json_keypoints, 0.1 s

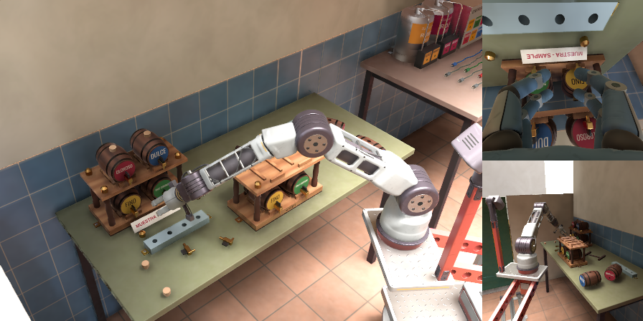R 1103 -105 146, 47 -47 -75, 77 63 9, 34, tips 18 -25 147, 18 25 147, -18 25 147, -18 -24 147. Base. Camera 925 1133 1329, -5 -78 -63, -100 6 0
{"arm": {"points": [1046.2, -48.7, 236.1, 1082.3, -121.7, 143.9, 1123.8, -87.4, 148.8], "thumb": [18.1, -24.9, 147.0], "index": [18.4, 25.2, 146.9], "middle": [-18.4, 24.9, 146.8], "ring": [-18.4, -24.5, 146.8]}, "base": [0.0, 0.0, 0.000]}

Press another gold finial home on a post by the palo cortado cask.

{"arm": {"points": [1076.4, -43.1, 188.3, 1122.8, -120.5, 104.6, 1160.8, -81.7, 107.5], "thumb": [18.0, -25.2, 147.3], "index": [18.4, 25.1, 147.0], "middle": [-18.4, 25.4, 146.9], "ring": [-18.4, -25.0, 147.0]}}
